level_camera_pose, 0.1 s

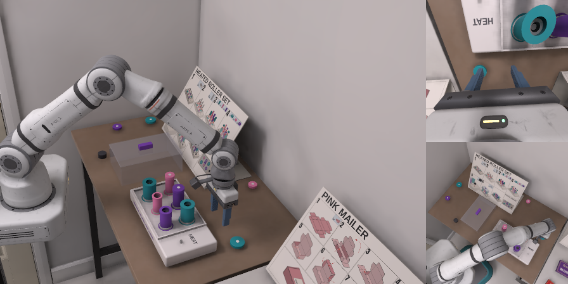R 74 996 1098, 0 100 0, -47 -1 88, 61. Base. Camera 1085, 3 56 83, 100 -5 0
R518749524500600500453499588061 B500500500

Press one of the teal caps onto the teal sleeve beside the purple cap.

R528757518500600500452499588061
